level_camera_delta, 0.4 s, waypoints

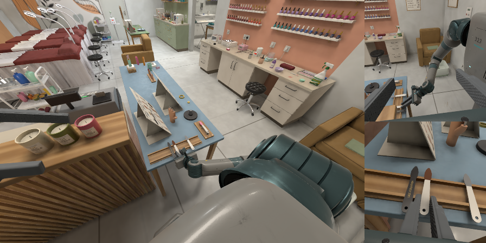R -24 748 427, -34 62 70, 90 0 43, 18. L -269 204 148, 89 35 29, 34 -10 -94, 128. Base. Camera 779, 0 72 69, 100 0 0

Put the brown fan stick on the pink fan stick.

R534449529500500500494 L500500500500500500500
